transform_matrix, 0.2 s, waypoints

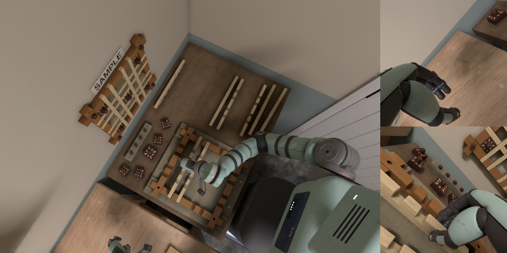R 482 -11 64, 11 0 -99, 99 -5 11, 11, tips 13 26 105, 18 49 106, 3 51 105. L 546 359 110, 0 0 -100, -100 0 0, 25, tips 12 -20 104, 18 -58 105, 4 -58 105. Base. Camera 410 89 1091, 13 -25 -96, -88 -48 0
right matrix: 0.046 0.993 0.110 0.482 0.999 -0.047 0.004 -0.011 0.009 0.110 -0.994 0.064; gripper: 0.011; thumb: 0.013 0.026 0.105; index: 0.018 0.049 0.106; middle: 0.003 0.051 0.105
left matrix: 0.000 -1.000 -0.002 0.546 -1.000 0.000 -0.001 0.359 0.001 0.002 -1.000 0.110; gripper: 0.025; thumb: 0.012 -0.020 0.104; index: 0.018 -0.058 0.105; middle: 0.004 -0.058 0.105
base: 0.000 0.000 0.000

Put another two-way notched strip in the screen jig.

right matrix: 0.041 0.992 0.121 0.482 0.999 -0.041 -0.001 -0.011 0.004 0.121 -0.993 0.053; gripper: 0.000; thumb: 0.013 0.030 0.105; index: 0.018 0.047 0.105; middle: 0.003 0.050 0.105
left matrix: 0.000 -1.000 -0.001 0.546 -1.000 0.000 0.000 0.359 0.000 0.001 -1.000 0.110; index: 0.017 -0.058 0.105
base: 0.000 0.001 0.000
